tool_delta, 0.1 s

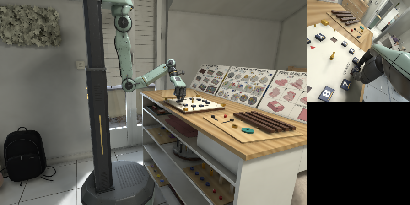R 188 309 1276, 0 100 0, 34 0 -94, 9, tips 20 37 148, 21 77 149, 8 54 76, -14 51 68. Base. Camera 371, 0 25 97, 100 0 0

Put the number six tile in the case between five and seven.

R500500503497497500491t501510497i502489497m500500500r500500500 B500500500
